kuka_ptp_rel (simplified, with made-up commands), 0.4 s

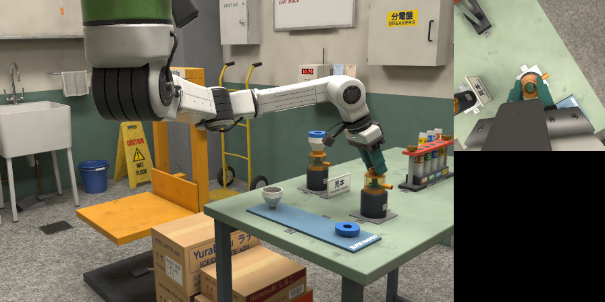R joints -50 75 76 72 -67 -72 -9, 985 106 995, 43 -7 -90, -17 -99 0, 31. Torso joints 459. Camera 126 -744 1326, 44 87 -23, 89 -45 -3

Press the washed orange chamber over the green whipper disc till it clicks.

PTP_REL {A1 -0.08, A2 -0.72, A3 0.25, A4 -0.12, A5 0.52, A6 0.53, A7 0.17}
GRIP(0.7)
